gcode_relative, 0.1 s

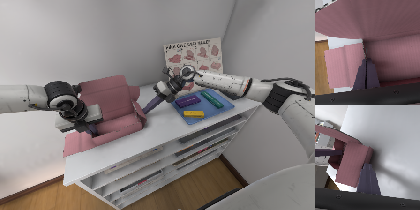R 542 -127 49, 14 71 -68, 23 -70 -68, 0. L 527 111 17, 26 1 -96, 4 -100 0, 2. Base. Head -22 42. Camera 146 -31 450, 69 -28 -67, -37 -93 0

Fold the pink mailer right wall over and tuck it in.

T1 G91 G1 X0.9 Y2.8 Z-0.5 A0.1 B-0.1 C0.2 S25.0
T2 G91 G1 X0.0 Y0.0 Z0.0 A0.0 B0.0 C0.0 S0.0
